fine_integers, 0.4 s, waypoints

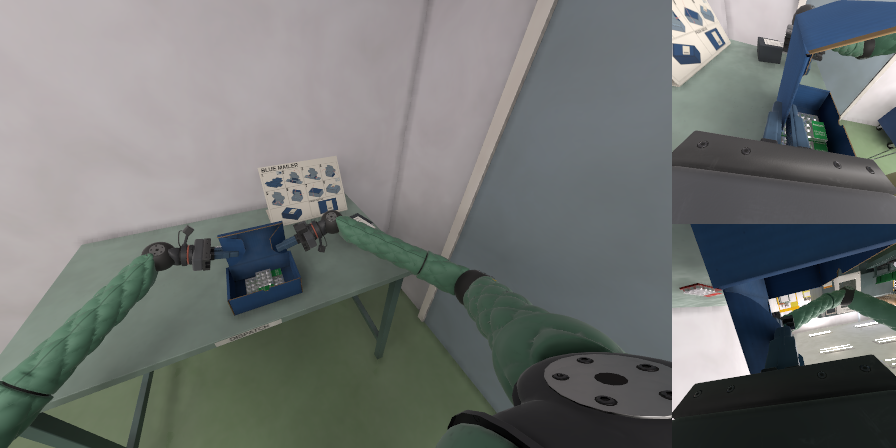R 773 -76 995, -2 97 -26, -100 -2 0, 0. L 809 75 993, 1 -97 -26, -100 -1 0, 8. Base. Camera 146 -33 1528, 75 -31 -58, -38 -93 0
77260,-7599,99519,-14195,13853,10859,0,80868,7469,99258,14124,-13931,10780,799,0,0,0

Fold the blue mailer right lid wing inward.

79803,-5007,99503,-14236,13886,10872,0,80927,7372,99276,14114,-13847,10878,0,-6,-7,5
